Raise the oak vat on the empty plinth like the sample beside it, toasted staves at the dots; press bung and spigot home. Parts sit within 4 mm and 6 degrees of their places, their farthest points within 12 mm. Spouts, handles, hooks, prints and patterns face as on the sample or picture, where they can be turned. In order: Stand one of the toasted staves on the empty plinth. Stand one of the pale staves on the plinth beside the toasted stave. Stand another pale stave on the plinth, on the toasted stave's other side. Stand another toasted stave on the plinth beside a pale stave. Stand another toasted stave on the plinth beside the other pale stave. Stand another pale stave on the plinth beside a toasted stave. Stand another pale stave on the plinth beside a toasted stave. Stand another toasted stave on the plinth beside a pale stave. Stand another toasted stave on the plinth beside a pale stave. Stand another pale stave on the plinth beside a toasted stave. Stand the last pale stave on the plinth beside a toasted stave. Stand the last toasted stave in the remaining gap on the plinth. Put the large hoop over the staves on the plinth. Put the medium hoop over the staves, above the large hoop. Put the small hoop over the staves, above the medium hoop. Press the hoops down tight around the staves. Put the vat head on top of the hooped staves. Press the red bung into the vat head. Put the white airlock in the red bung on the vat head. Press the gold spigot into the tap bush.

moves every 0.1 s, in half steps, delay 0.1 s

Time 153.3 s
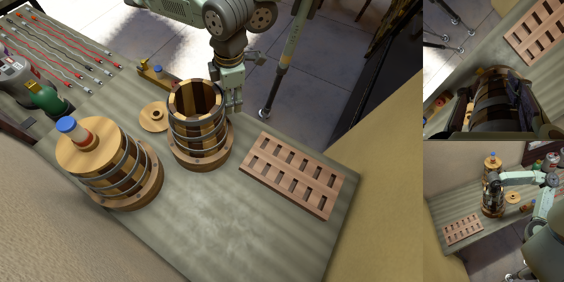C563 R514618341509600502521500402055e452580407

R498500499
R506486501500504504500
R516466504497504510500
R516432504495502522500
R510410503493500533500
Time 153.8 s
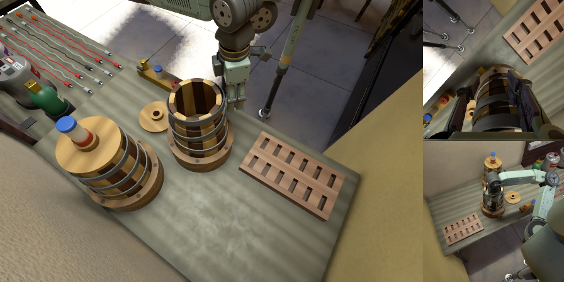C563 R516614342504600500520499402055e453577406

R504412500495500534500
R502430501496500528500
R490450497
R481464497
R483482498500500500500
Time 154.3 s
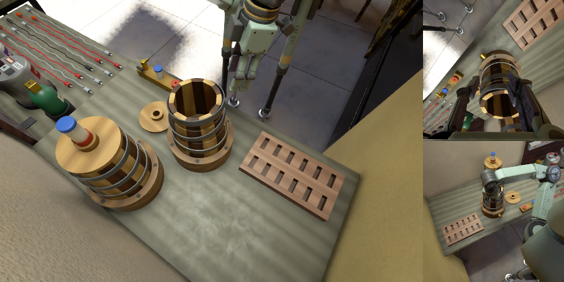C563 R516596342482598496520500402055e462558403

hold
hold
hold
R509520500
R517542502501500498500
R514556503503500490500
